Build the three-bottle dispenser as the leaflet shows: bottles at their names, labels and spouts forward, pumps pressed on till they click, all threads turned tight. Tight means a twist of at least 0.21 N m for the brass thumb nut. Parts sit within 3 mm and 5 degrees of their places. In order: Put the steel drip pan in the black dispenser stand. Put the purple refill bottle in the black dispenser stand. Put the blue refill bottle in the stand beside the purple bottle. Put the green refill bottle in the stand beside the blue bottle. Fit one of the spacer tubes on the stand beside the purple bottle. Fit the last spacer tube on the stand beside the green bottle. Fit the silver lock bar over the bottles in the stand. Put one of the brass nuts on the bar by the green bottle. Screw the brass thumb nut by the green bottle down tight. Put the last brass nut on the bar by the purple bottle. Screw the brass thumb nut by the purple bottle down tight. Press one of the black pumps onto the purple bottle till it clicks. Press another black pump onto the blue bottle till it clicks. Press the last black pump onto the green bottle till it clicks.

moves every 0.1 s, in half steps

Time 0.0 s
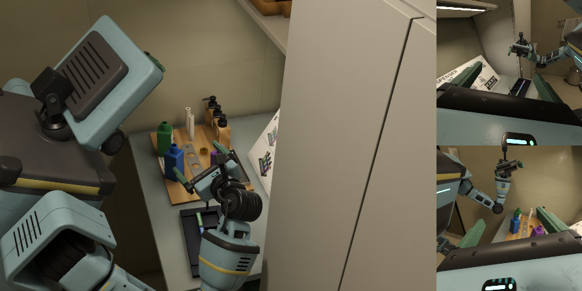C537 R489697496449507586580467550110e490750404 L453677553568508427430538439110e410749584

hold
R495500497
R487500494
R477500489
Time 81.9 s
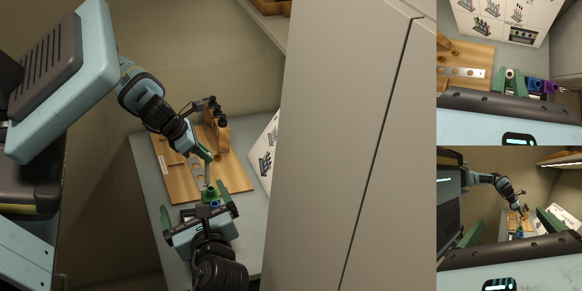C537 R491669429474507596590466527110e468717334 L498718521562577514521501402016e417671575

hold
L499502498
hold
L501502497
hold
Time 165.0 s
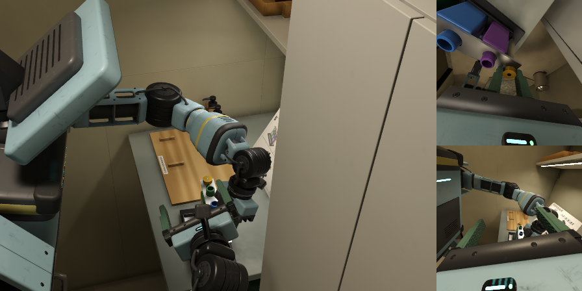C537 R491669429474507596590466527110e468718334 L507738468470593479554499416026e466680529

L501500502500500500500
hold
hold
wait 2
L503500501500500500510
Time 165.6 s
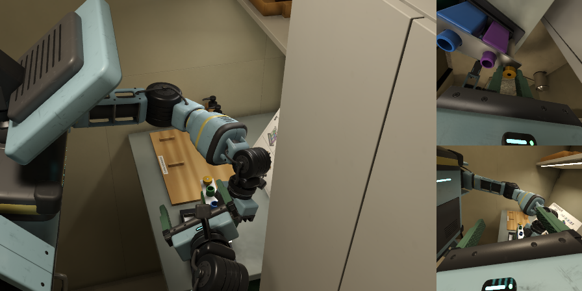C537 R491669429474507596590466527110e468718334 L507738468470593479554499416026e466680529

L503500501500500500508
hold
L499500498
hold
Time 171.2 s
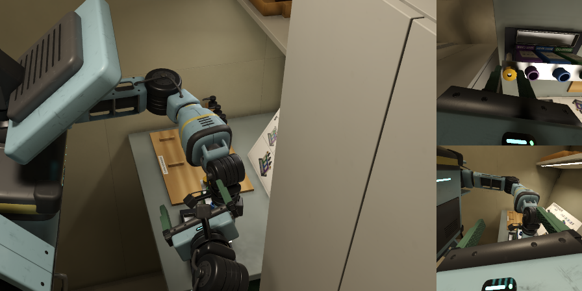C537 R491669429474507596590466527110e468717334 L508739468500600500496500600034e466670531

L500500500500386500500
L500500500500386500500e500496500
L500500500500386500500
L500498500500388500500
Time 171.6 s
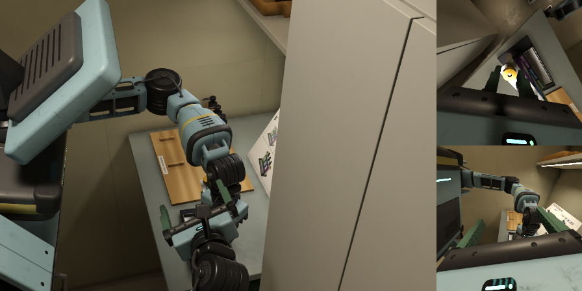C537 R491669429474507596590466527110e468717334 L508739468499600500415499553034e466670530

L500500500500386500500
L501500502500386500500
L500500500500386500500
L500500500499386498500
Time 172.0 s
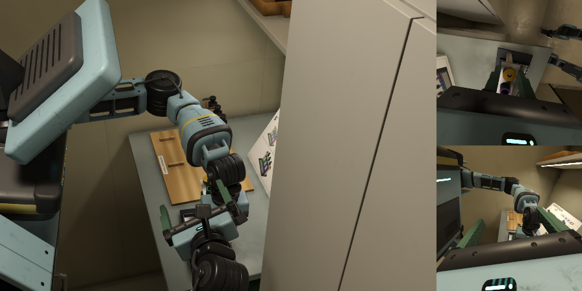C537 R491669429474507596590466527110e468717334 L508739468499600500405499470034e466672531

L500500500501386497500e500496500
L500500500500386500500
L499498498500388500500
L500500500500386500500
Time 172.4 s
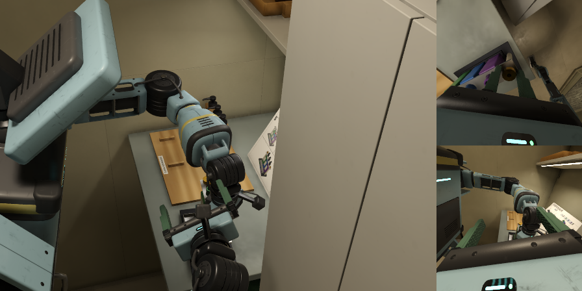C537 R491669429474507596590466527110e468717334 L507739468500600501461500408034e466672531

L500500500500386500500
L500502500500386500500
L500500500500388500500e501500502
L500500500500388500500
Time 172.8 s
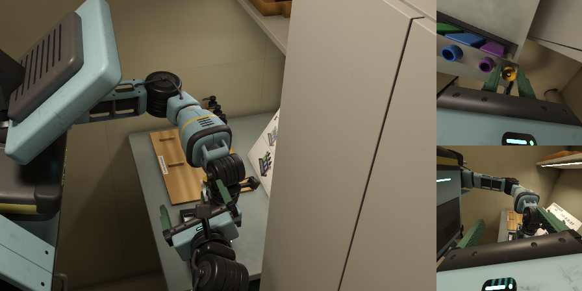C537 R491669429474507596590466527110e468718334 L508739468499600500545501410034e466673531

L500500500500386500500
L500498500500386500500
L500500500500386500500
L500502500500386500500
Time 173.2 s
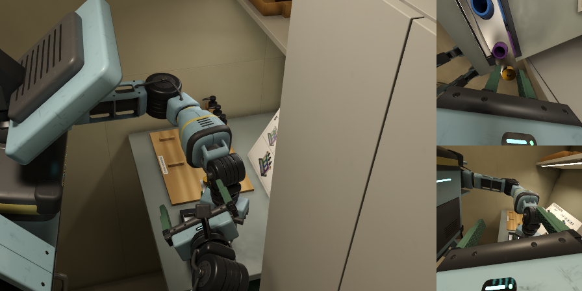C537 R491669429474507596590466527110e468718334 L508739468499600500597501476034e466674531

L500500500500402500466e500498500
L500500500500482500500
L500500500500568500500
L502500499500608500500
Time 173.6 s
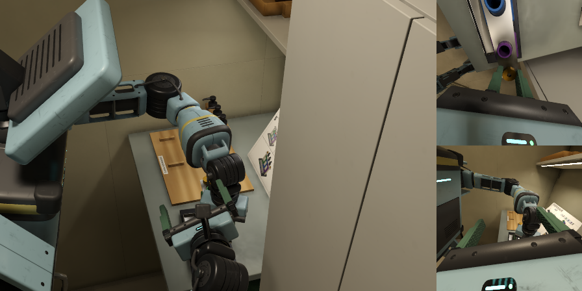C537 R491669429474507596590466527110e468718334 L507739468499600500596501471027e466674531

L502500499500614500500
L502500499500614500500
L502500499500614500500
L502500499500614500500
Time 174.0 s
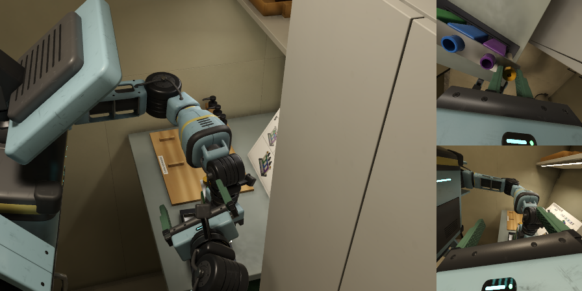C537 R491669429474507596590466527110e468718334 L507739468499600500539501408027e466673531

L502500499500614500500e502490499
L502500499500614500500
L502500499500614500500
L502500499500614500500
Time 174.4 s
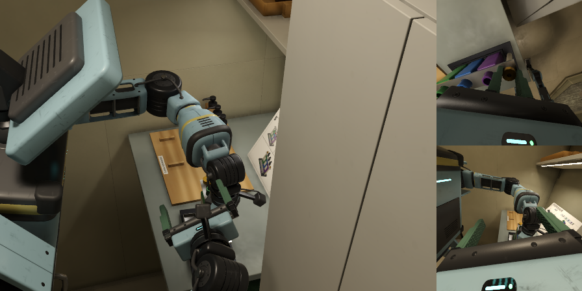C537 R491669429474507596590466527110e468718334 L507739468499600500465500406027e466672531

L502500499500612500500
L502500499500612500500
L502500499500614500500
L502500499500614500500e499490498
